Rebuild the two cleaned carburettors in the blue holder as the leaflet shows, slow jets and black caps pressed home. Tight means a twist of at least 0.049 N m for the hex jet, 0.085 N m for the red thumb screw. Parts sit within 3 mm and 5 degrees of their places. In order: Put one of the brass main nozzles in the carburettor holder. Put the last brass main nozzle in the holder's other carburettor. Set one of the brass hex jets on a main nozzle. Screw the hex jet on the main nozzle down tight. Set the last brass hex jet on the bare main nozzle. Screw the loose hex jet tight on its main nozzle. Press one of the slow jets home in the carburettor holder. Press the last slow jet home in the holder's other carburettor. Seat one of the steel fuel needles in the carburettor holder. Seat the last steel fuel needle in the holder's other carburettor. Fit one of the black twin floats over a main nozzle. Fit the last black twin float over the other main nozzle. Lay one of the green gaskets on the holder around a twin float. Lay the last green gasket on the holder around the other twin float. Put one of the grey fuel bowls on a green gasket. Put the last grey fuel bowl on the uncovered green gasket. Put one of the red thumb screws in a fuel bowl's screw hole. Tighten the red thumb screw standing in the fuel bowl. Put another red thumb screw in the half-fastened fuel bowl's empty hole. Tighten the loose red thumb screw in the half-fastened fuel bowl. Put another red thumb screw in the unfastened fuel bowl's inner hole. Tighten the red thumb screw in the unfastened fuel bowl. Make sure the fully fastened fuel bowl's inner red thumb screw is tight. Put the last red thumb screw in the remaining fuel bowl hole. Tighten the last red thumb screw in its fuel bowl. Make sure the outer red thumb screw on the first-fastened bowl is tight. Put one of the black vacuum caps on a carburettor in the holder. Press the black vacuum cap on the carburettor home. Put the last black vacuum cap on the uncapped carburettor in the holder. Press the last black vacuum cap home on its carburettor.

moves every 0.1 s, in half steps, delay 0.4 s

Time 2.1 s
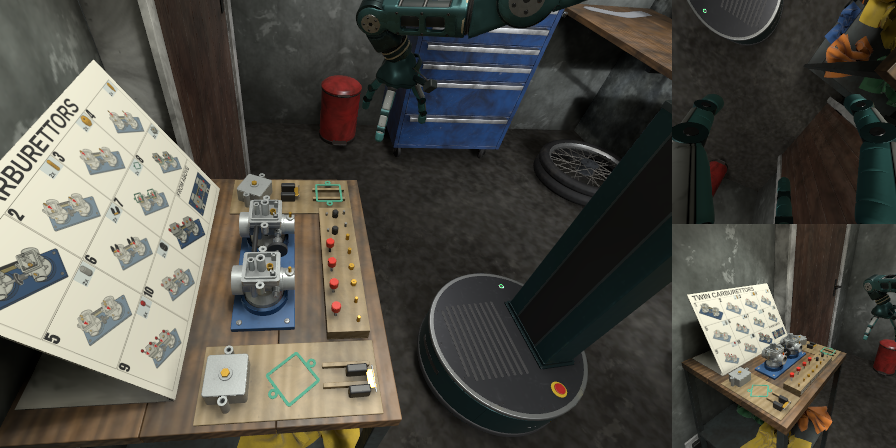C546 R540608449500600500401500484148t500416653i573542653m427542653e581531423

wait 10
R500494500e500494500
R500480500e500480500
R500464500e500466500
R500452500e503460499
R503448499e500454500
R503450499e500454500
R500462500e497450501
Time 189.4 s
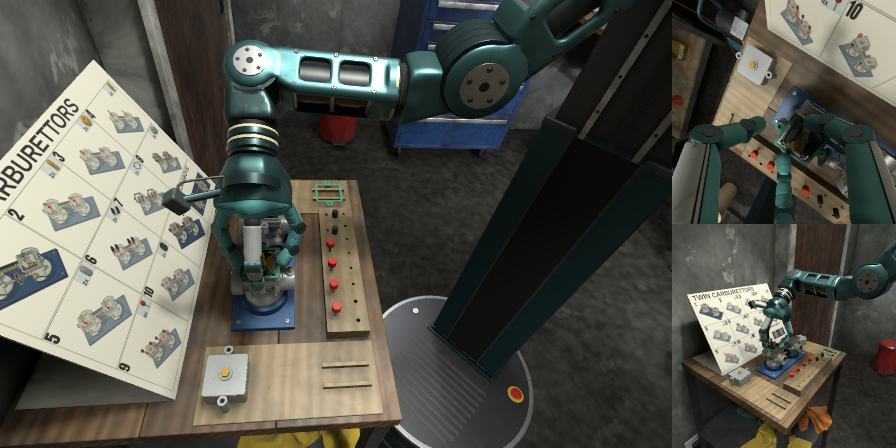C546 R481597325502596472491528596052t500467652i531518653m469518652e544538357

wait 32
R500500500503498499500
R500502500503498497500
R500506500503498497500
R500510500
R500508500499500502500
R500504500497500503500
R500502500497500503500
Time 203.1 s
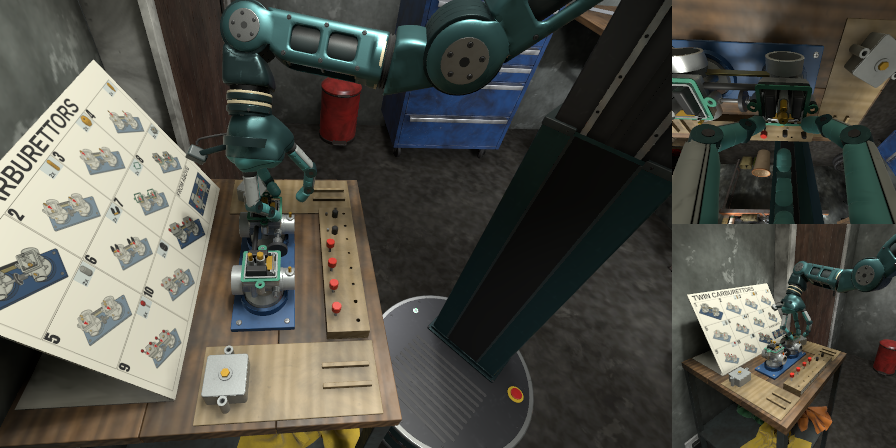C546 R486597360529596503537486592045t500466652i528516652m476514650e541535365

R500506500499500502500
R500506500497498503500
hold
hold
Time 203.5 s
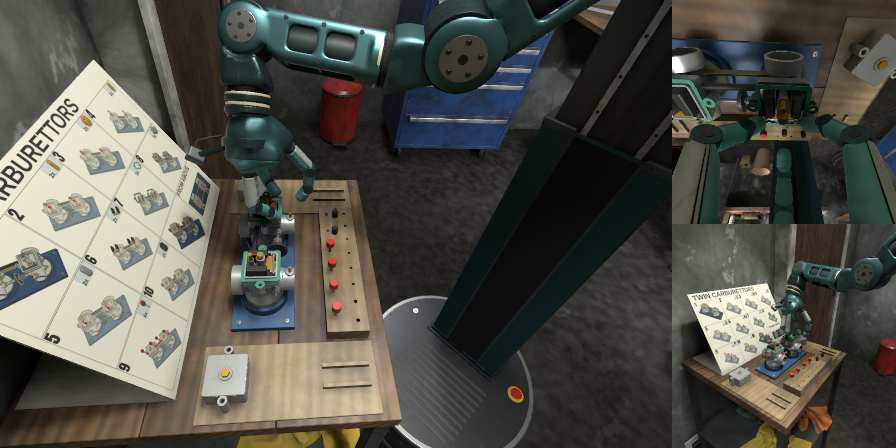C546 R486598361530595505537484592045t500466652i528516652m476514650e540534365

hold
hold
hold
hold
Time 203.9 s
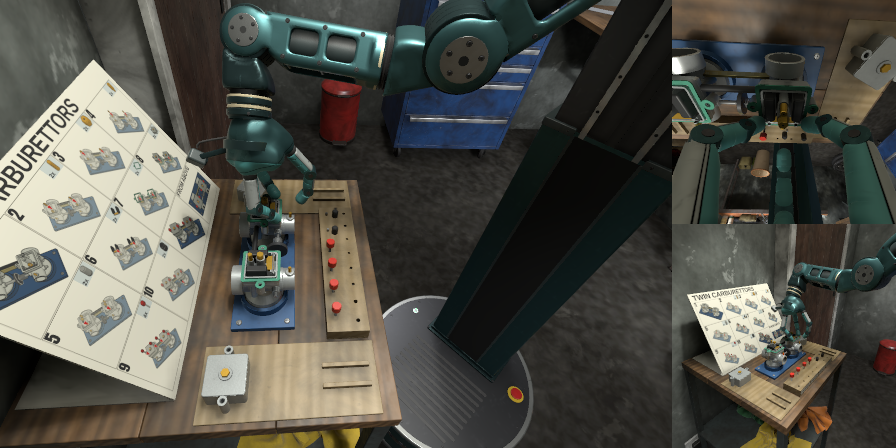C546 R486599361529596503536486592045t500466652i528516652m476514650e540535365

hold
Rt500502500i497498499m499501501
Rt500496500i503502500m493504501
Rt500490501i510506501m486508502
Rt500488501i513507501m485509502
Rm490506501
Rt500496500m495503500
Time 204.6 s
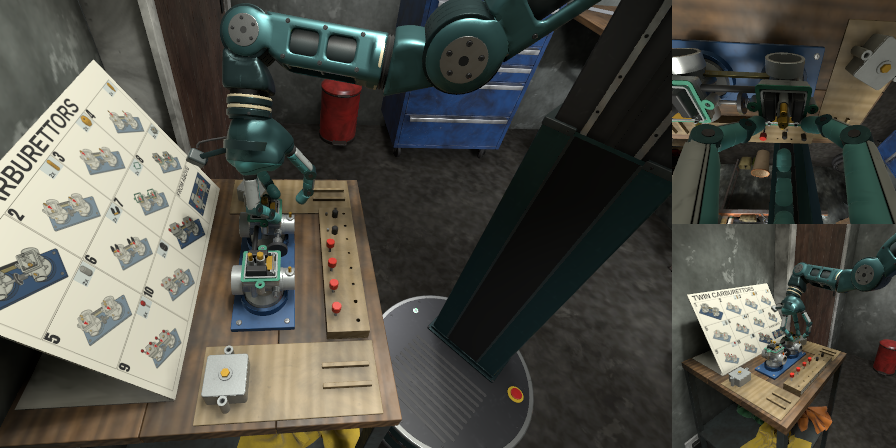C546 R486599361529596503536486592047t500466652i528516652m475515651e540535365

hold
hold
R502494501
R502482501
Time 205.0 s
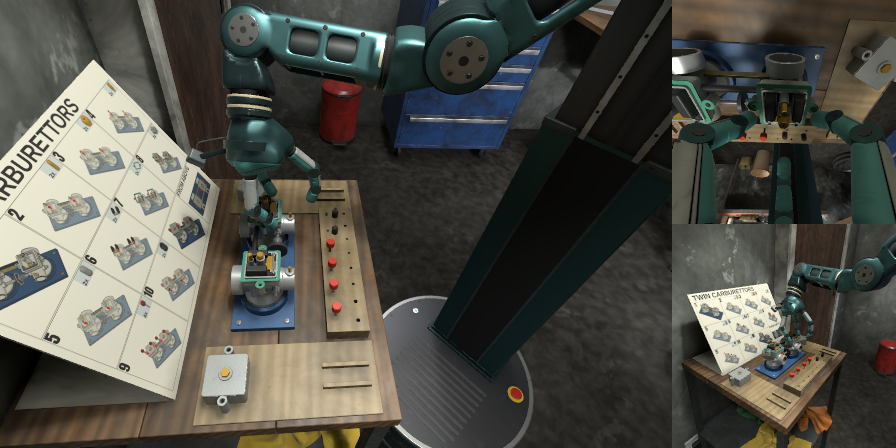C546 R486599360529596503536486592075t500454653i540523653m460523653e540535365

R502468501
R500456500
R496456509501508503500
R487466527506522507500
R478486549508538512500
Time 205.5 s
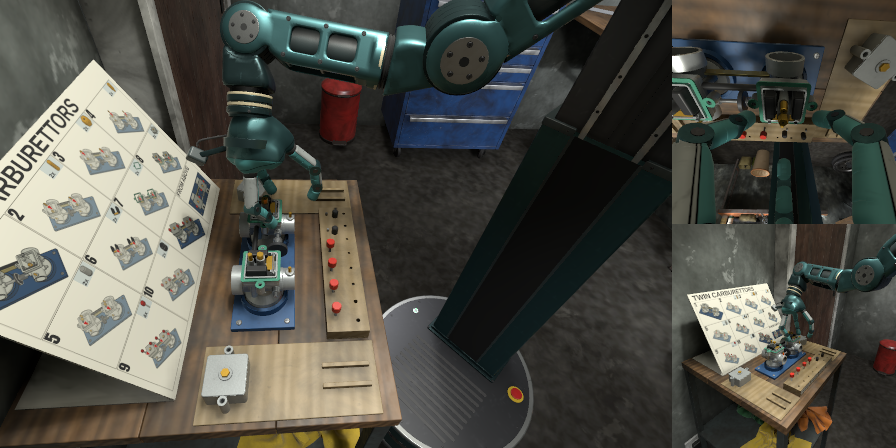C546 R486596361529596503536486592076t500454653i540523653m460523653e541535365

R468506569510554517500
R461528588511568522500
R454546604511580526500
R454558604509580525500
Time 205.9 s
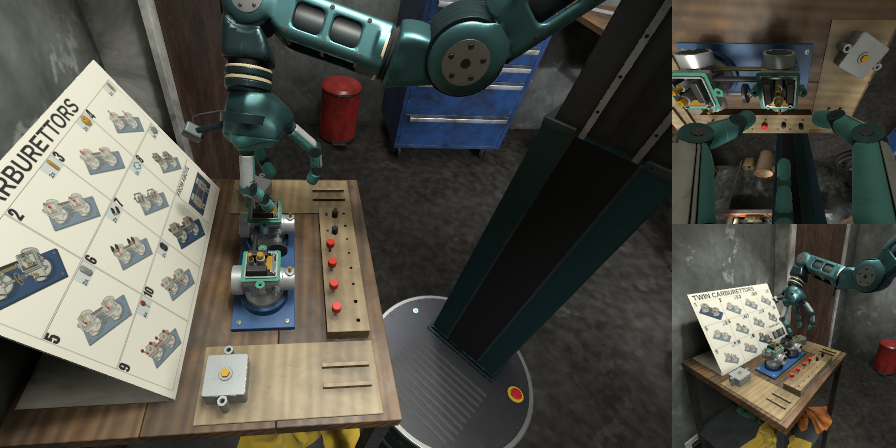C546 R484589364526596503546485588076t500454653i540523653m460523653e542536367

R460562590506570522500
R469558567503554519500
R478548549503540514500
R487536532503524510500
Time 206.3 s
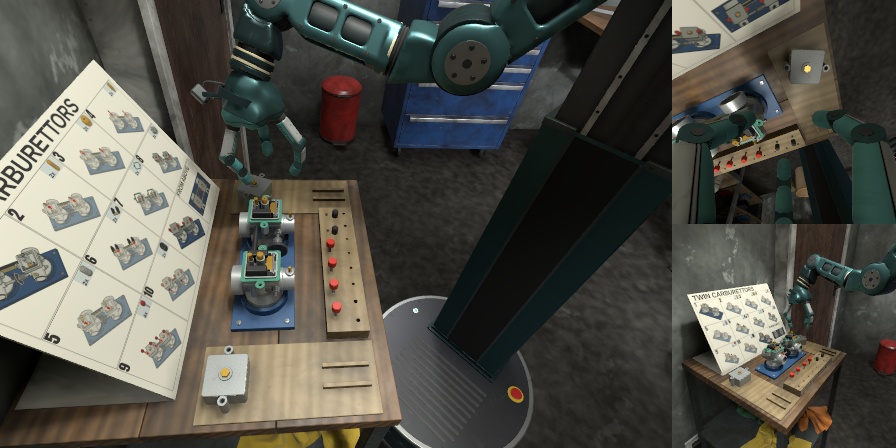C546 R475595382512599500584490554076t500454653i540523653m460523653e546538373

R493526512
R497516501501502503500
hold
hold
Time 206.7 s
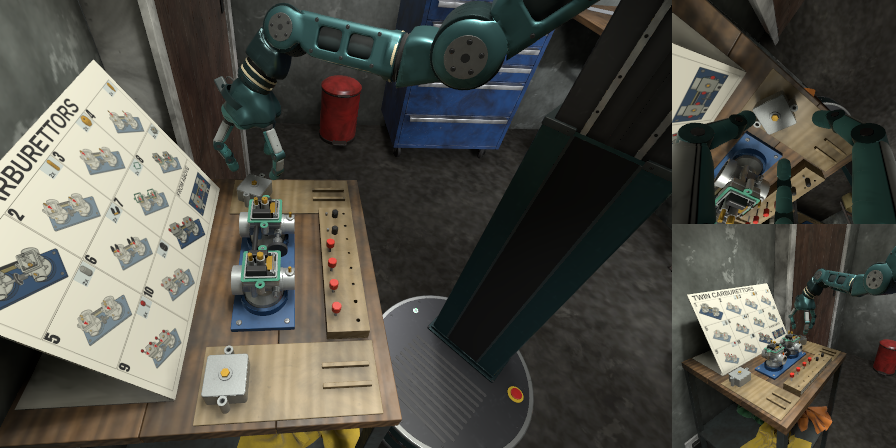C546 R469606395501600500598499521076t500454653i540523653m460523653e547538376

hold
hold
hold
hold
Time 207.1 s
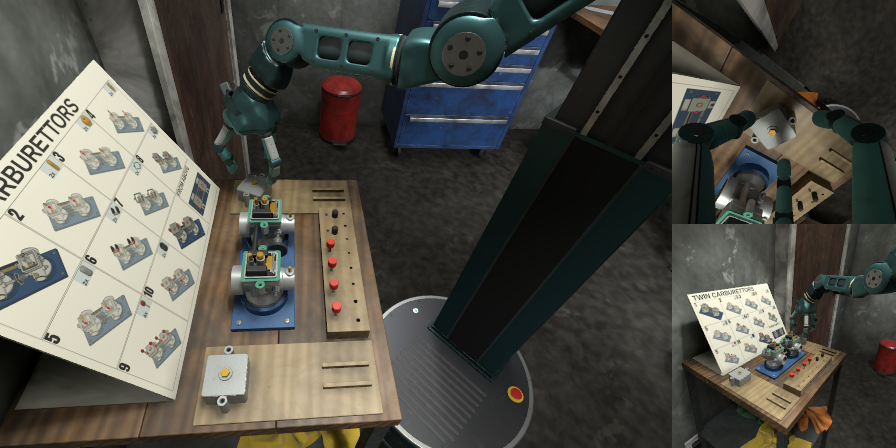C546 R469609396500600500598500519076t500454653i540523653m460523653e546538376

hold
R503520499
R503538499
R503544499
R500536500
R500524500
hold
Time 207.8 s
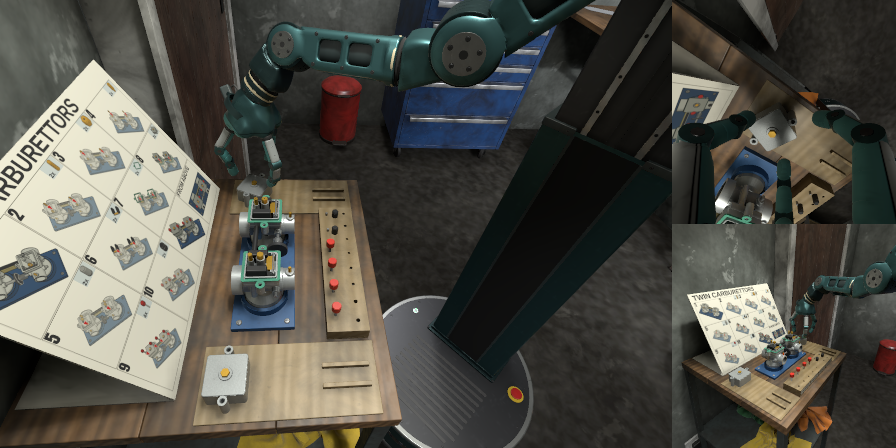C546 R469613396500600500598500519076t500454653i540523653m460523653e546537376

hold
hold
Rt500506500i495497500m505497500
Rt500512500i490494500m510494500
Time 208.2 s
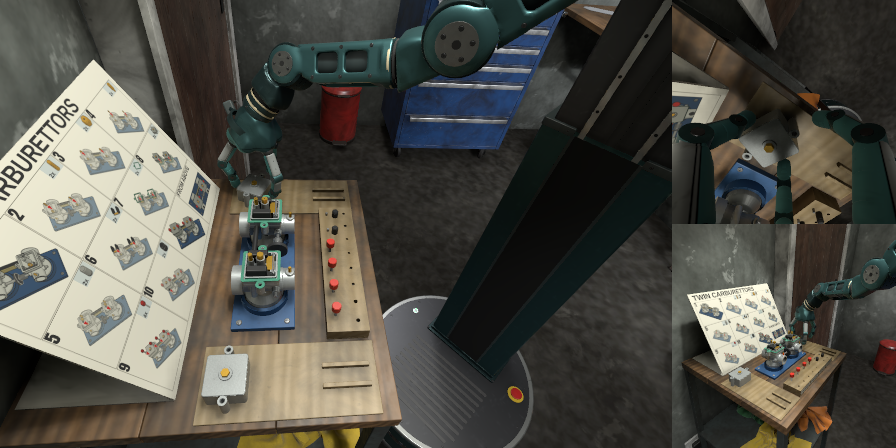C546 R469618396500600500598500519076t500454653i540523653m460523653e543535377

Rt500512500i489494500m511494500
Rt500506500i489494500m511494500
Rt500503499i499499499m503498499
Rt500506498i497498498m508496497
Rt500510497i494497497m512493496
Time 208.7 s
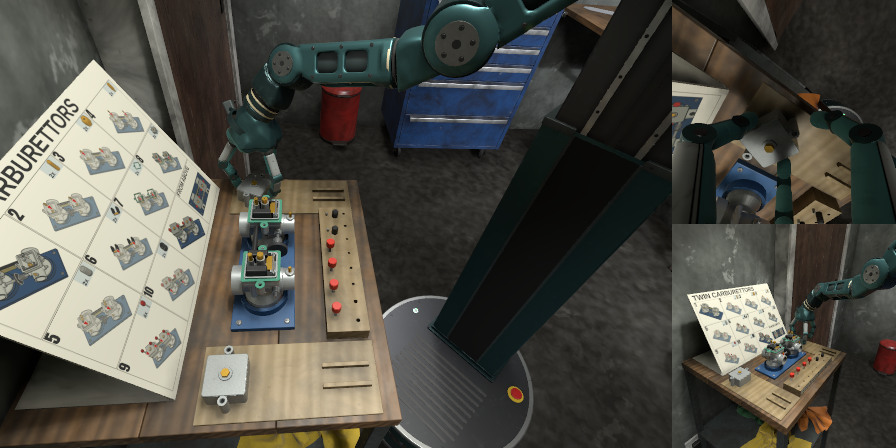C546 R469618396500600500598500519062t500461653i534520653m466520653e544535377

R500500500m512493496
R500492500
R500476500
R502456490500496500500
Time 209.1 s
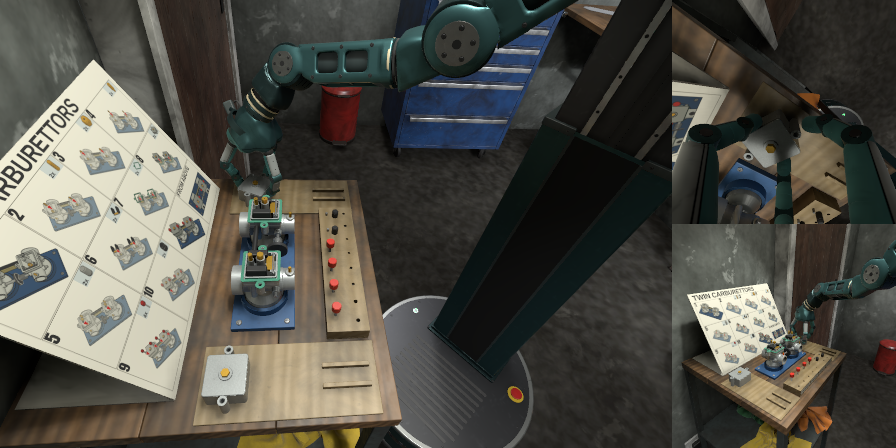C546 R469618396500600500598500519054t500462653i526515651m467519653e544535377

R506440474500490500500
R514426454500484500500
R518412438500478500500
R520404422500470500500
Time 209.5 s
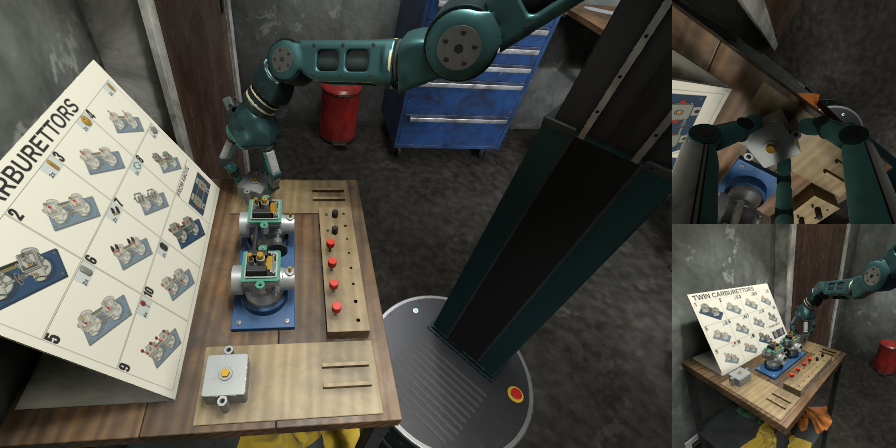C546 R469613396500600500598500520053t500463653i525514650m467519653e546537376

R524400406501464498500
R524418406499464497500
R521448420498470499500
R516478439498476499500
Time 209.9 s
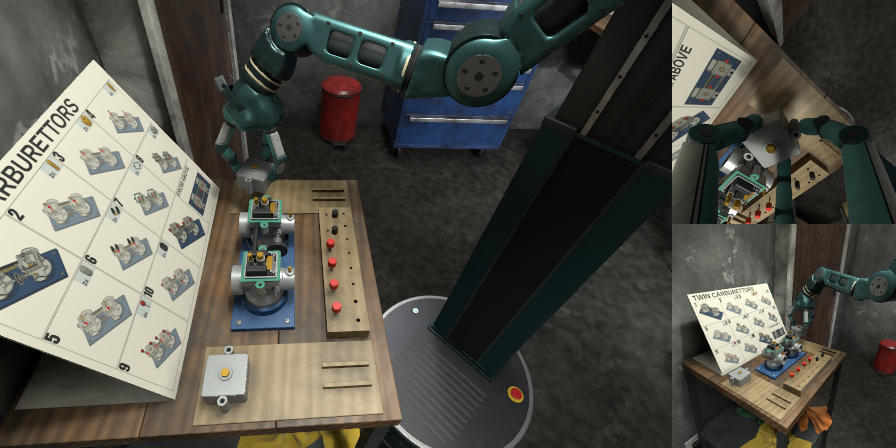C546 R472596384499600501594501534053t500463653i525514650m467519653e552543370

R511496457498484499500
R507508473498490499500
R503520486
R501520496
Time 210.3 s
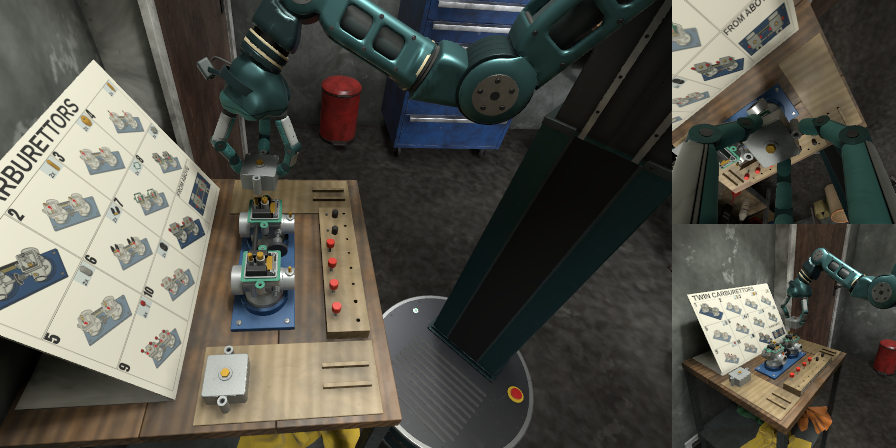C546 R477585367499600500584501554053t500463653i525514650m467519653e555545365

R500512500
R499502502500500500500
hold
hold
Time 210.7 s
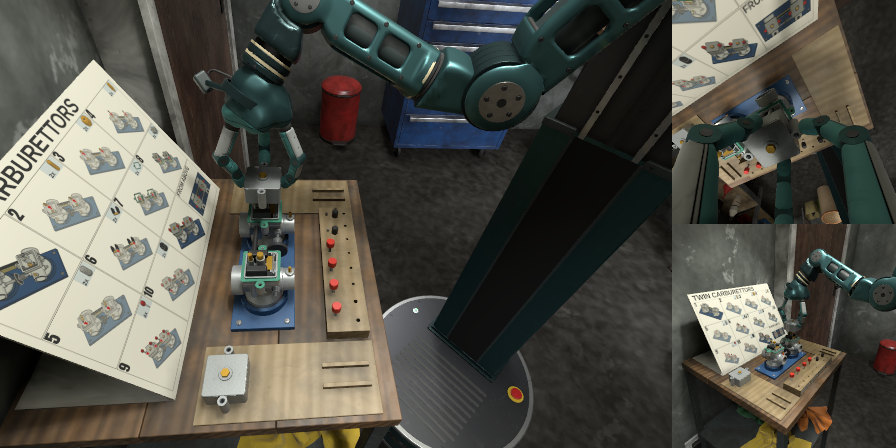C546 R478587364500600500582500557053t500463653i525514650m467519653e556546363

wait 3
R498512499499498502500
R498526499m511492496
R501536498499498502500m511492496
R500534500m511492496
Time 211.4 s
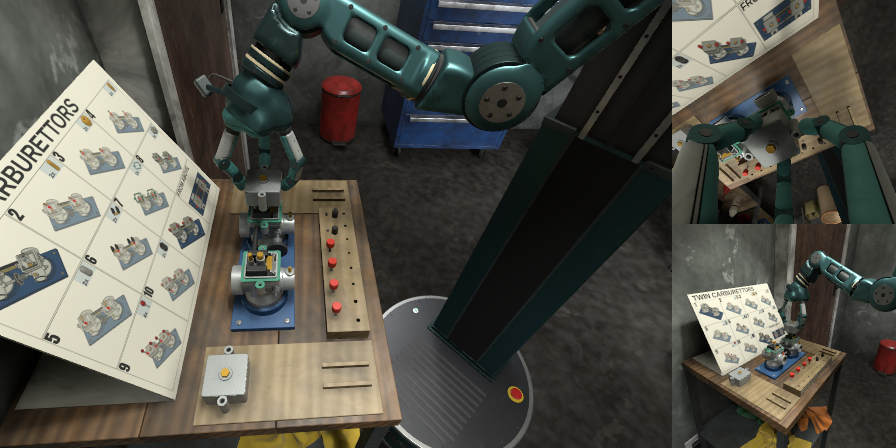C546 R478588364500600500582500557053t500463653i525514650m467519653e556546363

R500528500m511492497
R500518500m511492497
Rm511492497
Rm511492497
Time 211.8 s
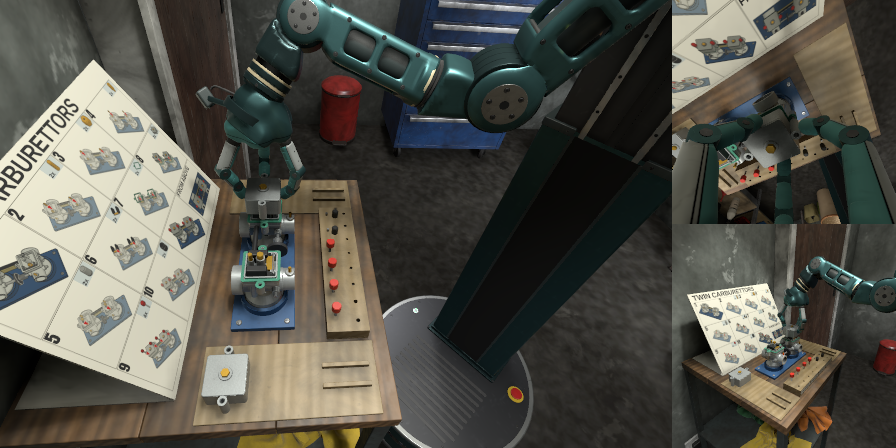C546 R477594364498600499581502558053t500463653i525514650m467519652e557547363

R500502500m511492497
Rm511492497
Rm511492497
Rm510492497
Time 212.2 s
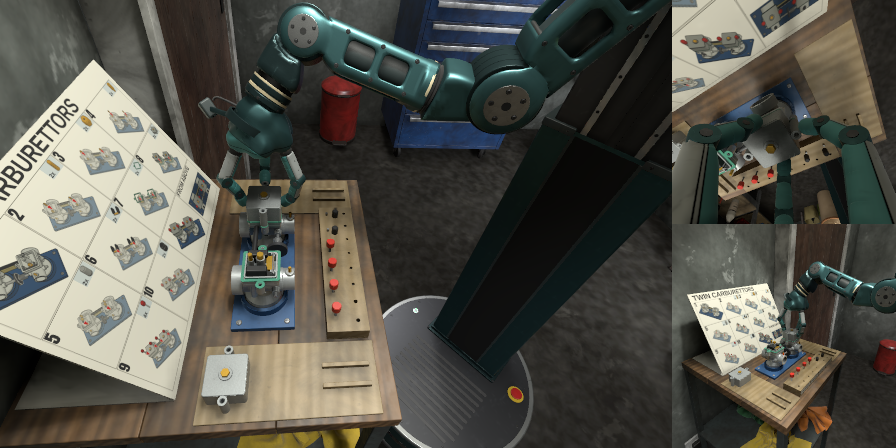C546 R477596364498600499581502558053t500463653i524514650m467519652e557547363

Rm510492497
Rm510492497
Rm510492497
Rm510492497
Rt500507498i498499499m508494498
Rt500502500i499500500m503498500
Rt500499500i501500500m499500500
Rt500499500i501501500m499501500
Rt500498500i502501500m499501500
Rt500498500i503502500m498501500
Rt500495500i507504501m495503500
Rt500493500i512507502m493504500
Rt500495500i511506502m496503500
Rm499501500
Ri504502500
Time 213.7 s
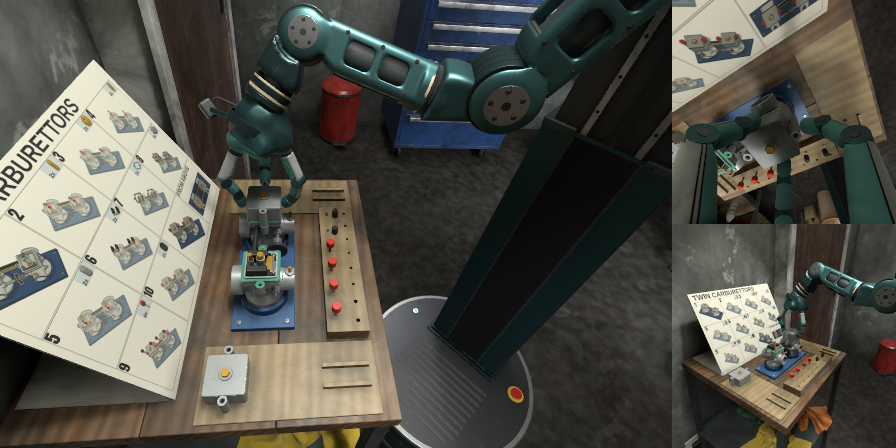C546 R477597364498600499581502558059t500459653i527516650m464521653e557547363

hold
R500496500
R500484500
R500470496
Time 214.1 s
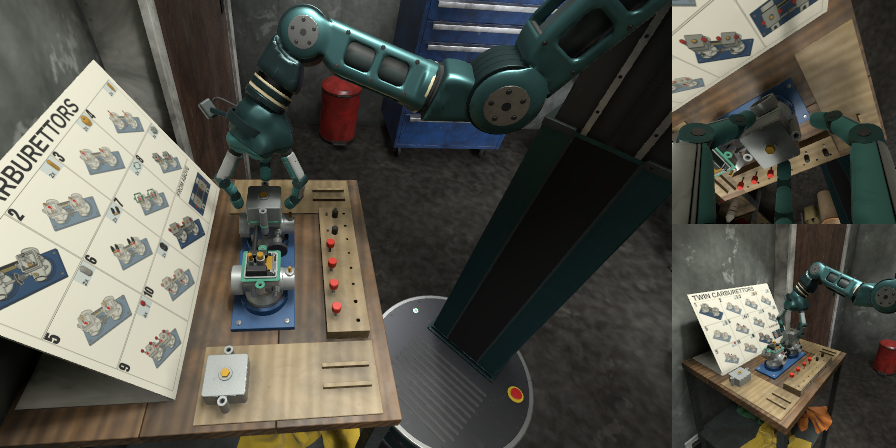C546 R477597364498600499581502558075t500454653i538522653m459523653e557547363

R499468480
R497474460503500499500
R496482436504500500500
R493488415504500500500
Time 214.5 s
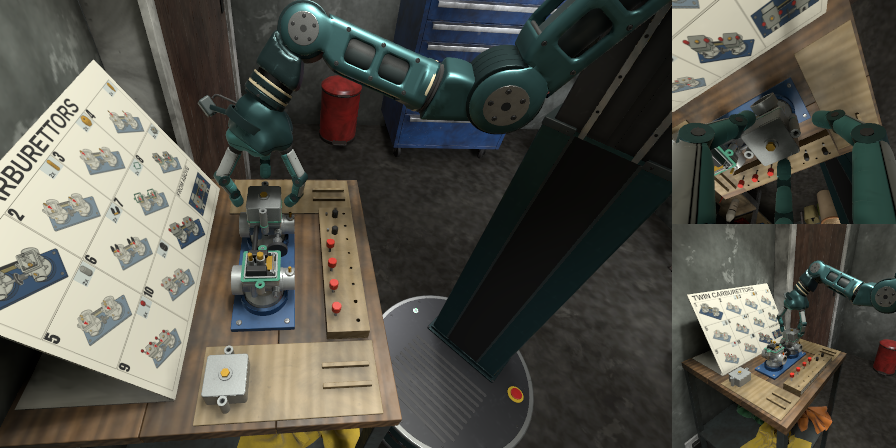C546 R477594364498600499581502558076t500454653i540523652m460523653e557547363

R492502396504500500500
R490514384506502500500
R491520376506502500500
R491522376506500500500
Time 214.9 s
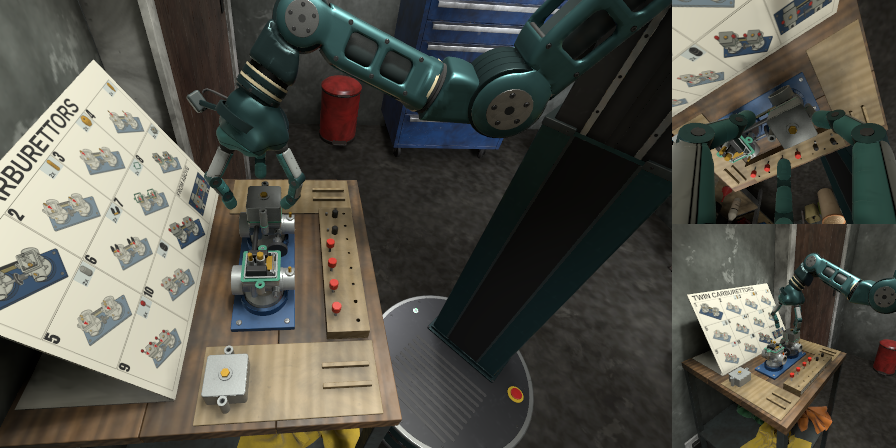C546 R477590352498600502581500558076t500454653i540523652m460523653e556546358

R490522375504500500500
R490524380504500500500
R492534396504502500500
R495544416504502501500
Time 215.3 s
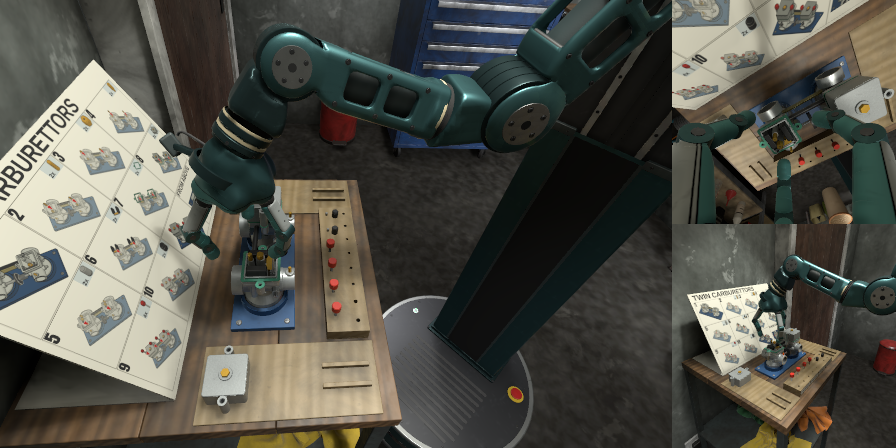C546 R475593328499600506582497558076t500454653i540523652m460523653e554544348

R496546440
R497542460
R499536480500500500500
R500528494
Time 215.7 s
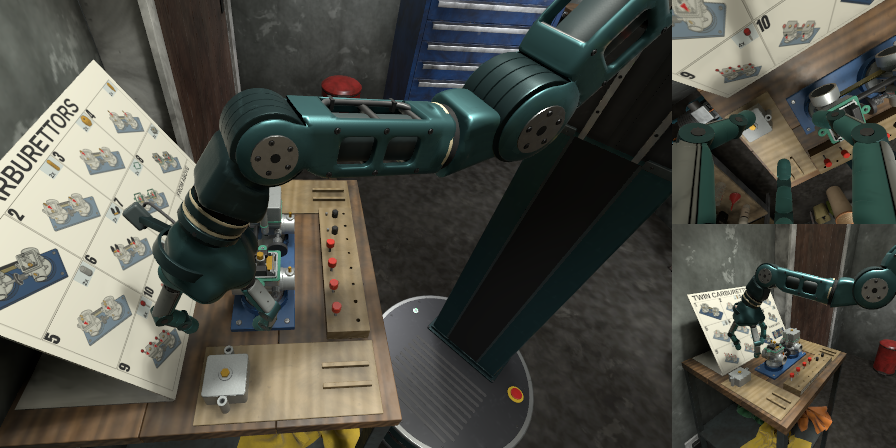C546 R473600306500599510582495557076t500454653i540523652m460523653e549539336

R500516500
hold
hold
hold
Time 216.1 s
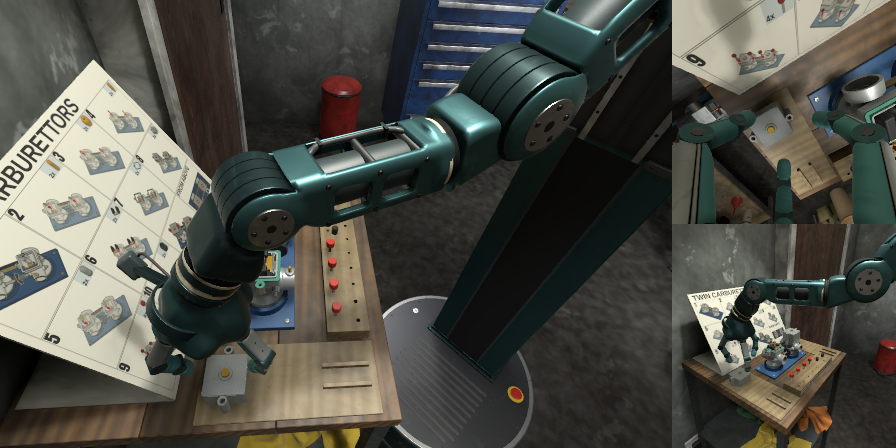C546 R473608301500599511582494557076t500454653i540523652m460523653e546535332

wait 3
R502520501
R502538501
R502546501
R500538500
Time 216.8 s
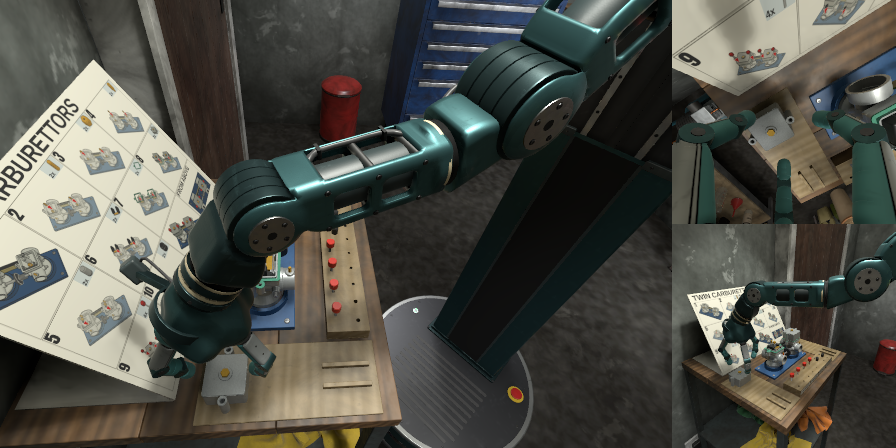C546 R473608301499599510582495557076t500454653i540523652m460523653e546535332

R500524500
hold
hold
hold
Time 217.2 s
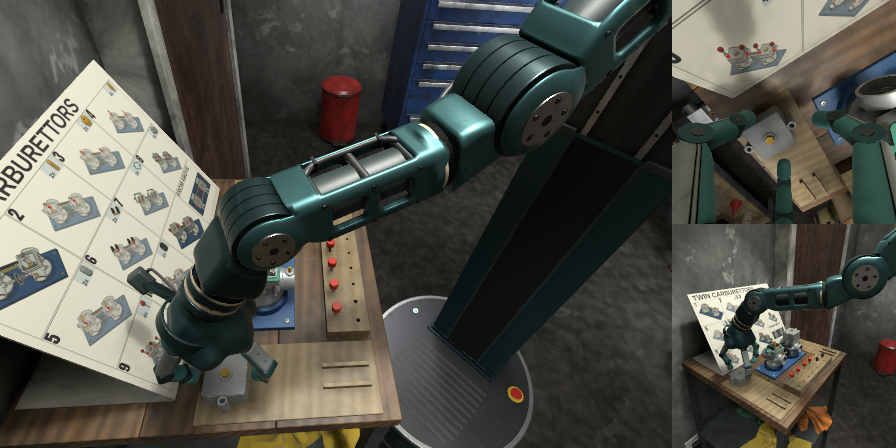C546 R473615301500599511582494557076t500454653i540523652m460523653e543533331

Rt500506500i495497500m505497500
Rt500512500i490494500m510494500
Rt500513499i490494500m511494500
Rt500502500i490494500m511494500
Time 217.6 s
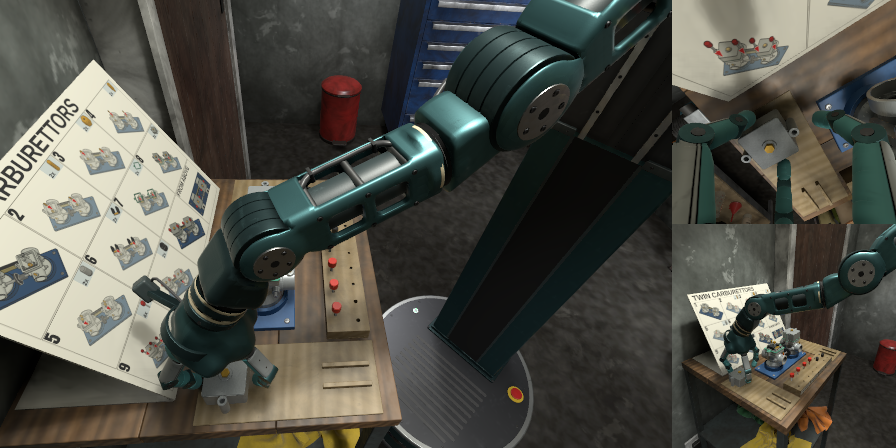C546 R473617301499599510582495557076t500454653i540523652m460523653e542532331

Rt500503499i499499500m503498499
Rt500507498i497498498m507496497
Rt500513497i494497497m510494496
Rt500511497
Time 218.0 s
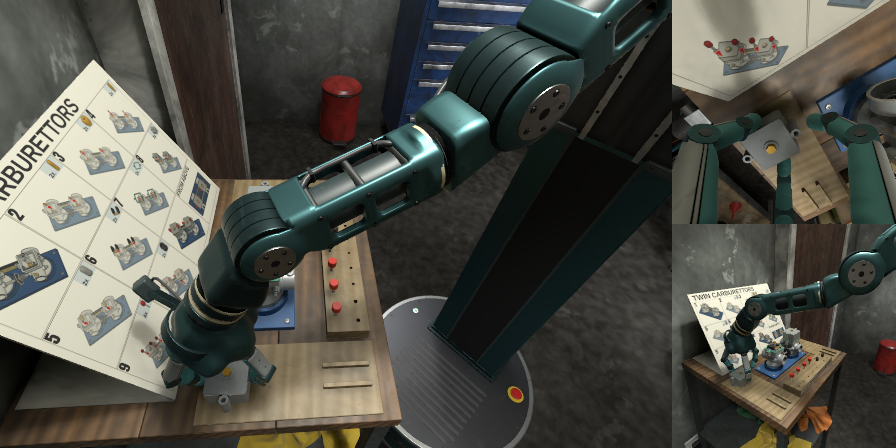C546 R473617301499599510582495557058t500462653i531518652m466520653e542532331

R498490499
R500474500
R500456500
R502440501
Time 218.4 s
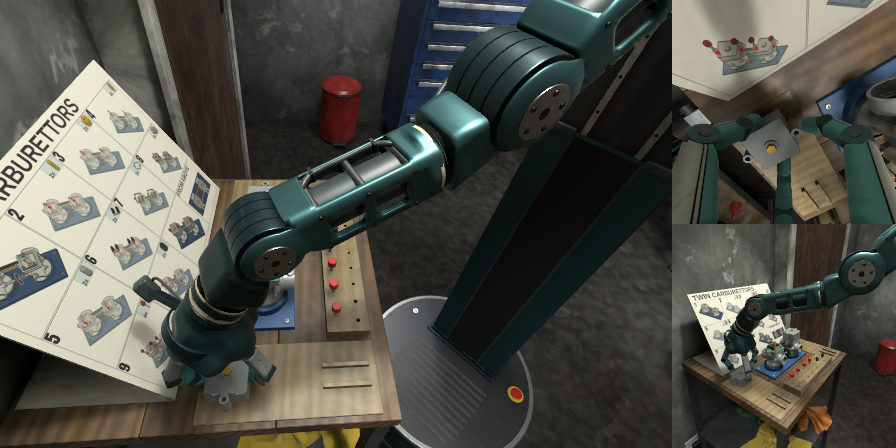C546 R473617301499599511582495557053t500463653i525515650m467519653e542532331

R501426509
R507422526
R511426548
R515436566
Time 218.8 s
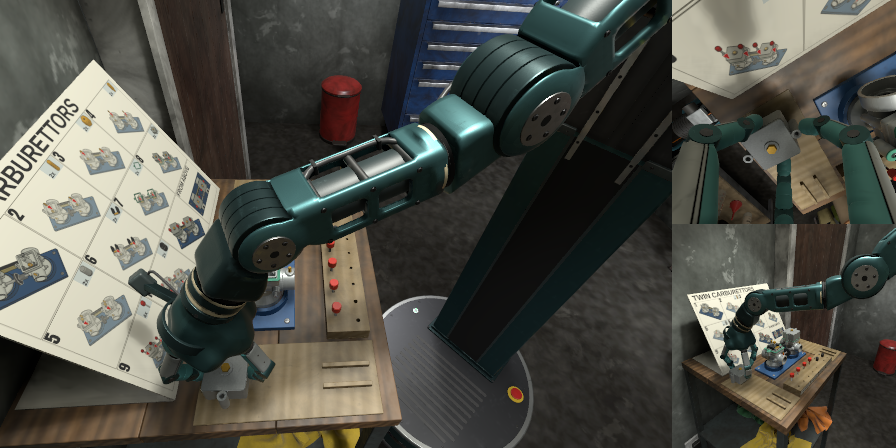C546 R473611301499599510582495557053t500463653i525514650m466519653e546536333

R516446584
R520454601
R521466599
R518478585
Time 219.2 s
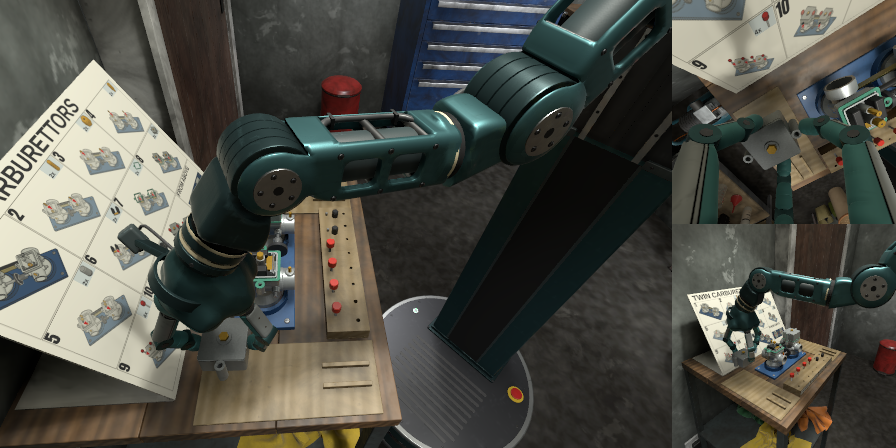C546 R474598306499599510582495557053t500463653i525514650m466519653e550540336

R513490564
R508496544
R504500527i498499499m512493496
R502504512
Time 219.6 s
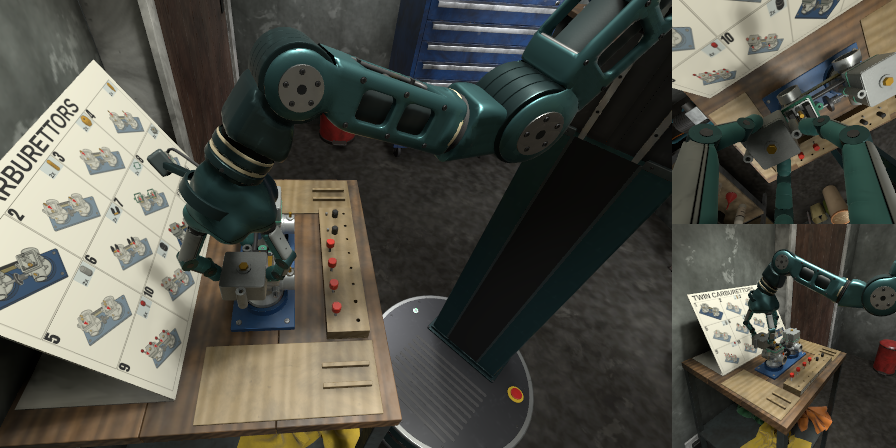C546 R478588327499599510582495557053t500463653i525514650m466519653e556546347

R501506503
hold
hold
hold
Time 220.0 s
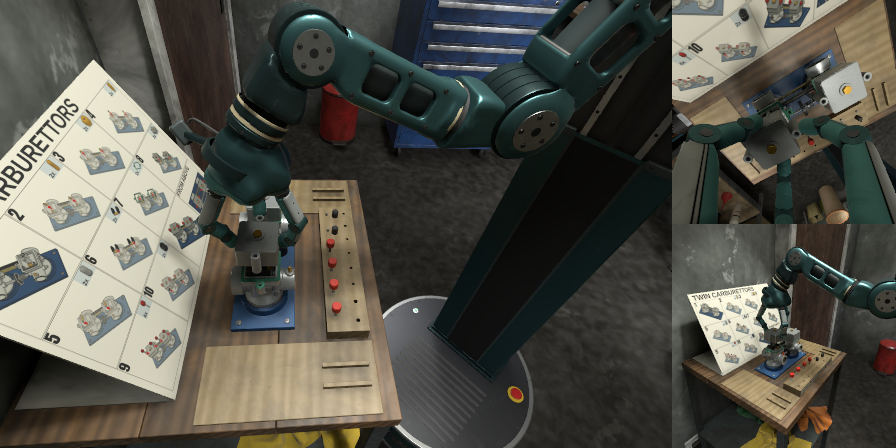C546 R480587335499599510582495557053t500463653i525514650m466519652e558547350

hold
hold
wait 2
R498512499499496502500i497500500m511492497
R498526499499494504500i497500500m511492497
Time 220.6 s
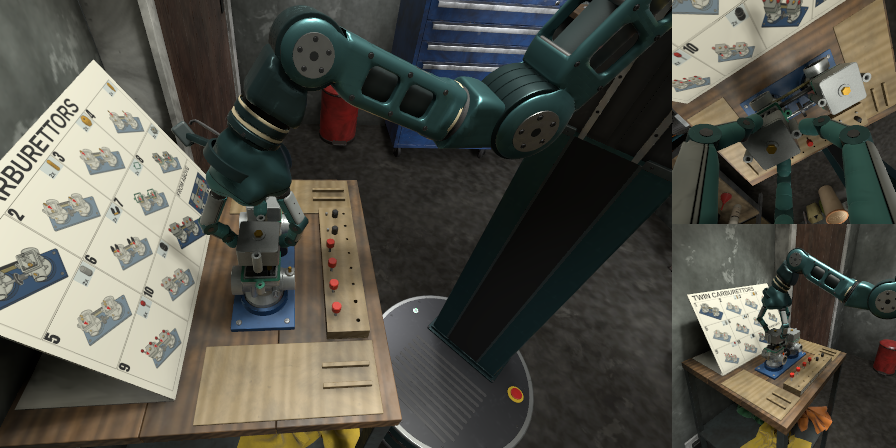C546 R480588335499599511582495557053t500463653i525514650m466519652e558547350

R500536500499494504500i497500500m511492497
R500534500i497500499m511492497
R500526500i497500499m511492497
R500518500i497500499m511492497
R501510498i497500499m511492497
Ri497500499m511492497
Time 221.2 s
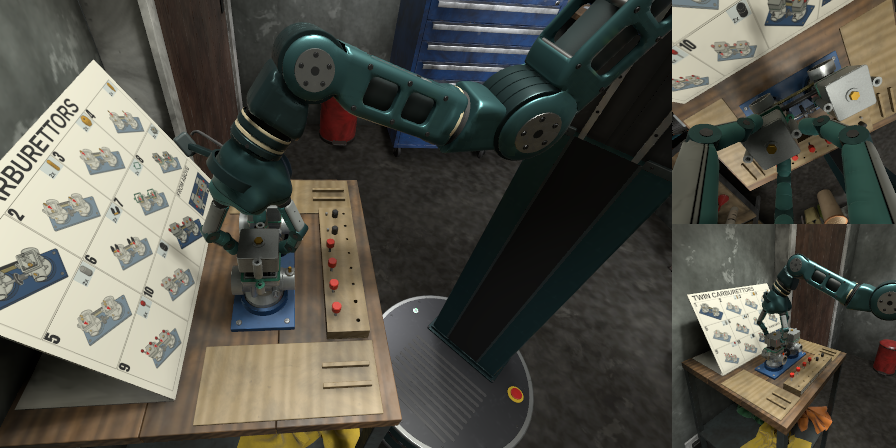C546 R480593335497599510580497560053t500463653i525514651m466519652e560548350

R500502500i497500499m511492497
Ri497500500m511492497
Ri497500500m511492497
Ri497500499m511492497
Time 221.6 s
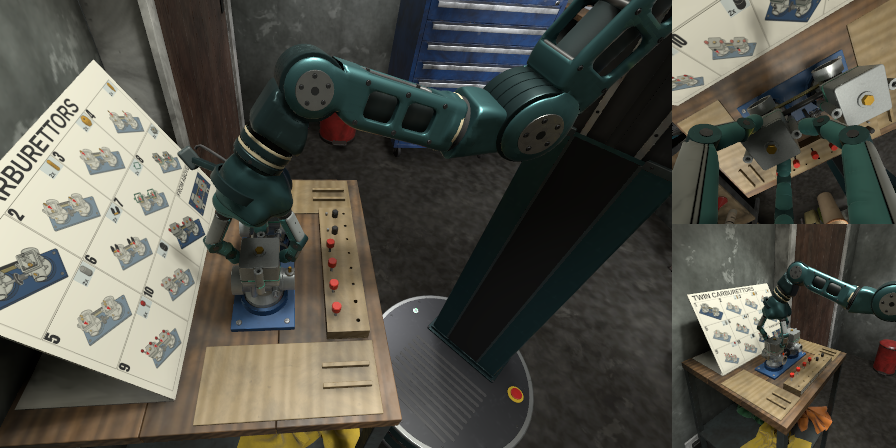C546 R480596335497599510580497560052t500463652i525514650m466519652e560548350

Ri497500499m511492497
Ri497500499m511492497
Ri497501499m511492497
Ri497501499m511492497
Rt500507499i498500500m508494498
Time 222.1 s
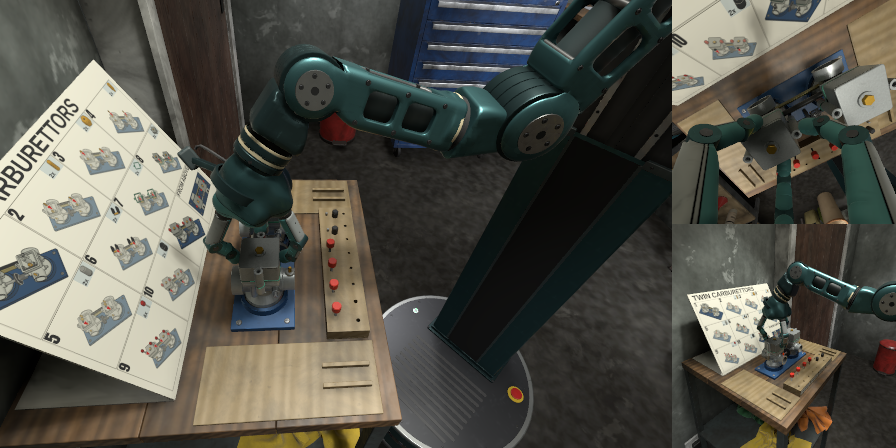C546 R480596335497600509580497560052t500463652i525514650m466519652e560548350

Rt500502500i499500500m503498500
Rt500499500i501500500m499500500
Rm499501500
Rt500499500i502501500m499501500
Rt500498500i503502500m498501500
Rt500494500i507504501m495503500
Rt500493500i511506502m494504500
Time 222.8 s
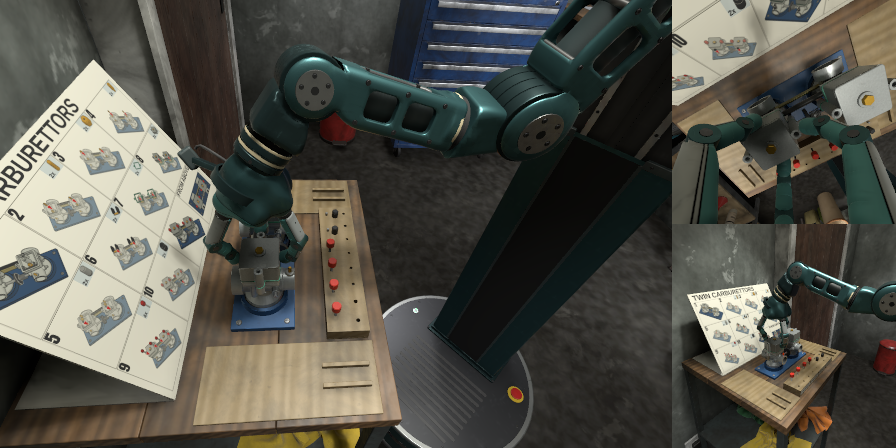C546 R480596335497600509580497560055t500461653i525514650m465520653e560548350

Rt500495500i510506502m496502500
Rt500498500i507504501m499500500
R500498500m501499500
R500484500i502501500
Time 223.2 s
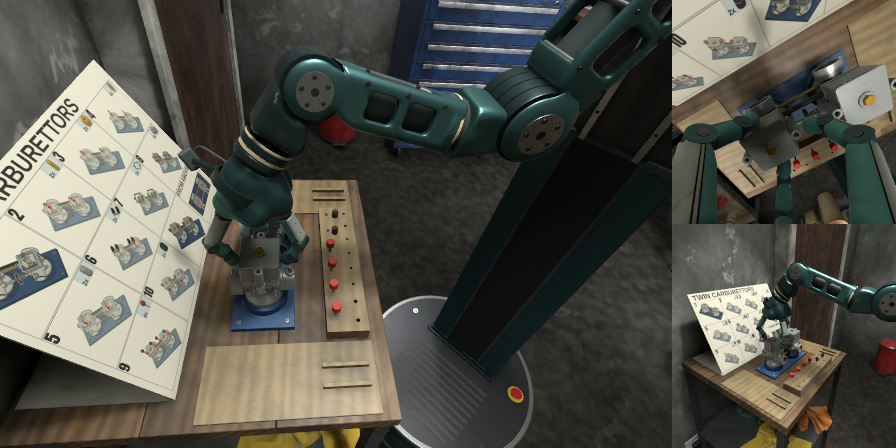C546 R480596335497599510580497560067t500456653i532518651m461523653e560548350

R500470500
R500460500
R500462500
R500476500
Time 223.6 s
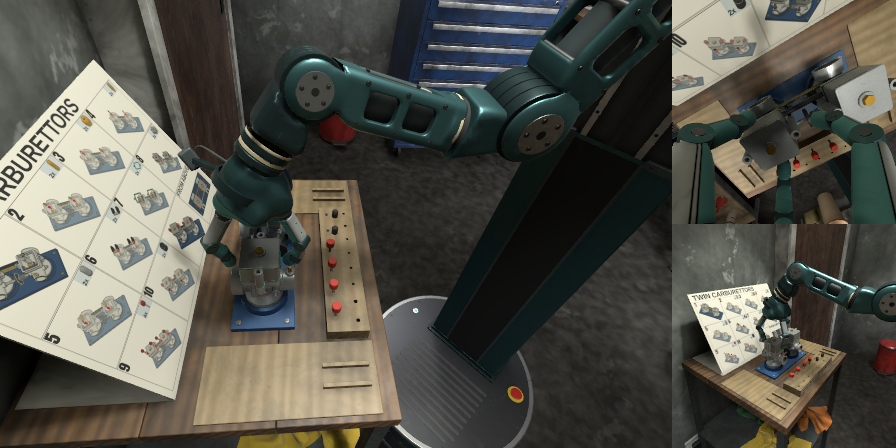C546 R480595335497599510580497560074t500454653i538522652m460523653e560548350

hold
hold
R498484499t500503500i498499500m502499500
R501472498t500509500i493496500m507496500
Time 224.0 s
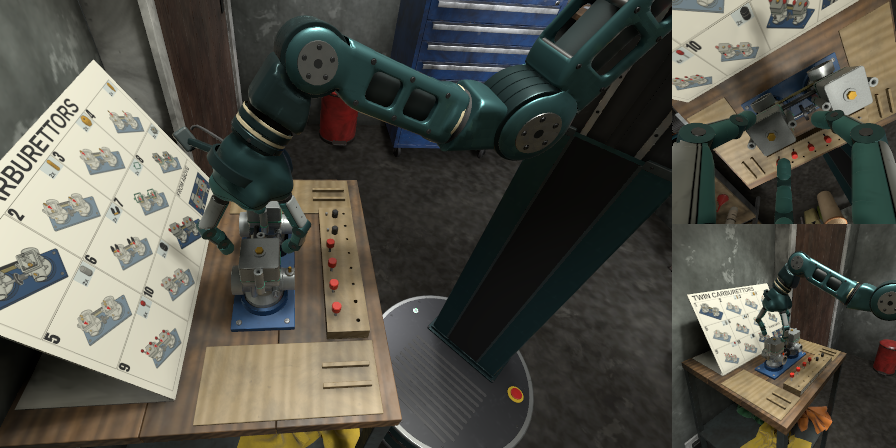C546 R480588335497599510580497560074t500454653i539522652m460523653e559547350

R514476493498496499500t500513500i490494500m510494500
R532496485497490497500t500513500i490494500m511494500
R550518477495482496500t500513500i490494500m511494500
R564534470495478496500t500513500i490494500m511494500
R579558463493472495500t500506500i490494500m510494500
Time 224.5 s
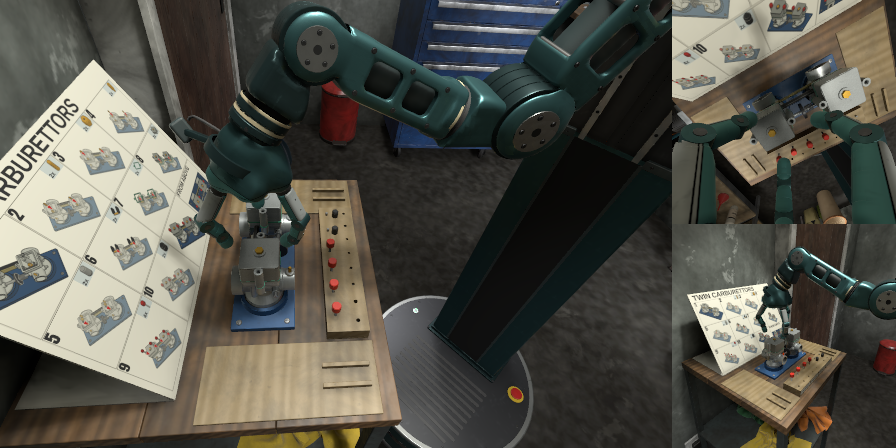C546 R480585335497599510580497560065t500460653i535520652m464521653e558547350

R587576459493470497500t500505500i495497500m505497500
R581576464493472497500t500502499i499499499m501499499
R565562472494478498500t500506498i496498498m505497498
R545544479494484498500t500501500i498499500m502499500
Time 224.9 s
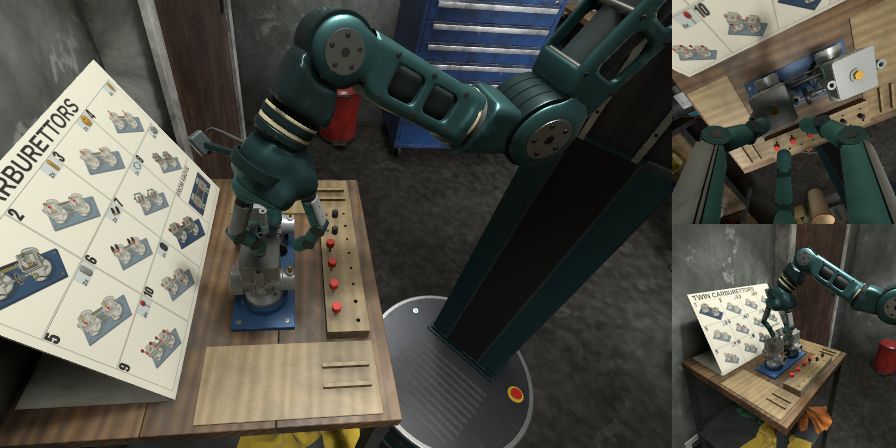C546 R491589329498600506572497570034t500477653i523513653m477513653e568551351

R529532486496488499500
R514516493
R505506498t500499500
hold
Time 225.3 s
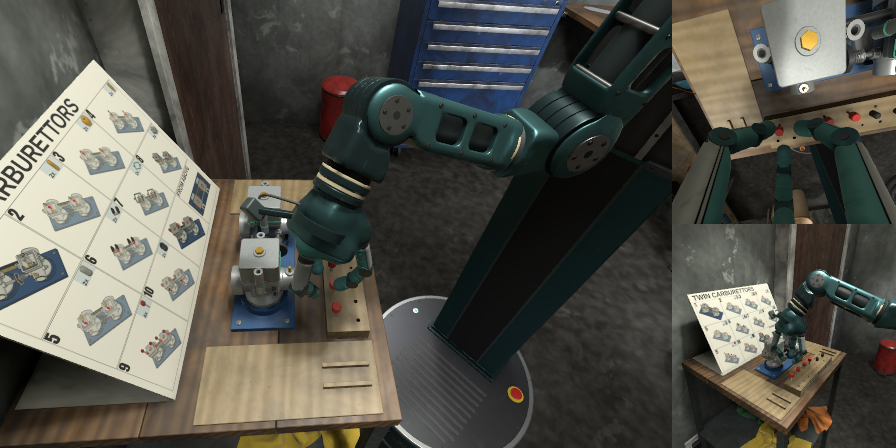C546 R506603322499600502558499582023t500482652i518510651m482510652e580555352

hold
hold
hold
hold
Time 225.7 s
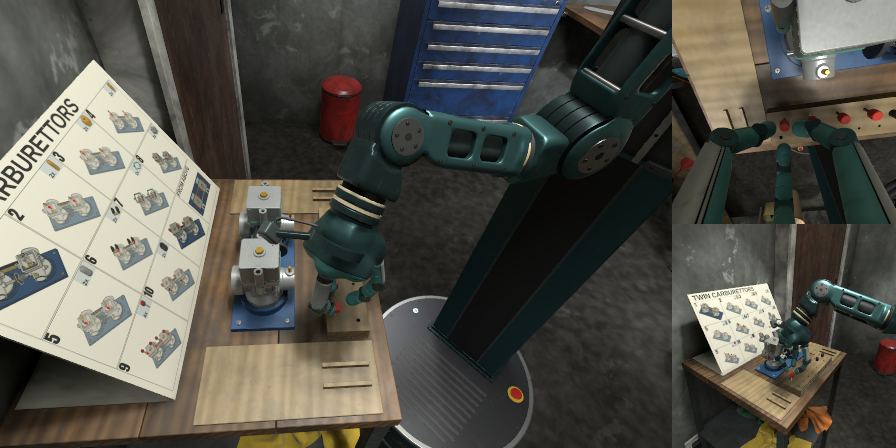C546 R509606321499600500555500584024t500480653i517510652m482510653e582555353

R502514501
R502526501
R502532501
R502526501
R502516501
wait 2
